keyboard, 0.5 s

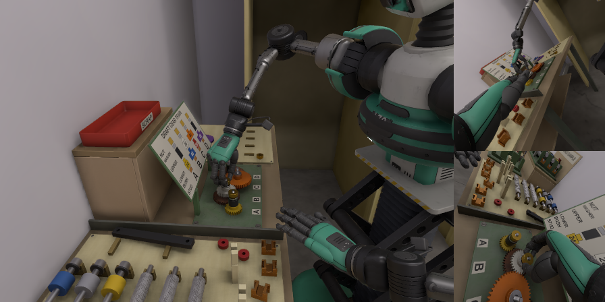R -17 473 706, 0 100 0, -61 0 -79, 17, tips 15 32 123, 25 63 124, 5 65 124, -10 43 56, -22 42 51. L 171 495 441, -24 88 40, 47 47 -75, 28, tips 55 -104 74, 26 -140 101, 5 -153 102, -18 -145 97, -40 -122 85. Base. Camera 547, -2 47 88, 100 3 0

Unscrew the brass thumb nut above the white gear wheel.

R> s1 q35 x15 thumb 0 -2 2 index -1 2 0 middle 1 1 1 L> index 0 -2 -2
